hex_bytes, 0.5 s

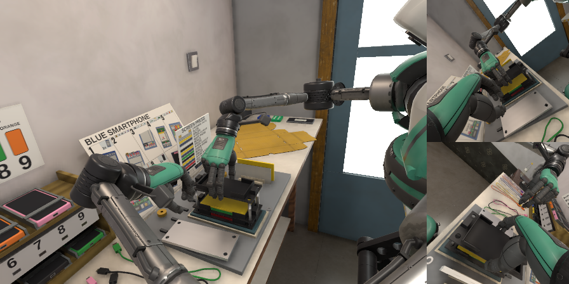R -2 378 592, -1 100 -1, -47 -1 -88, 74, tips 15 3 125, 24 92 126, 6 92 125, -10 42 56, -22 42 51. L -97 327 461, 16 94 30, -46 35 -82, 17, tips 15 -31 125, 23 -63 126, 6 -63 126, -10 -40 66, -22 -39 60. Base. Camera 494, -3 38 92, 100 9 0

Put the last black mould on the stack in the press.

7F97E489C7E37FD7FF614800800800800800800800800800800800800800800800800800800800800800D10800800800800800800800800800800800800800800800800800800
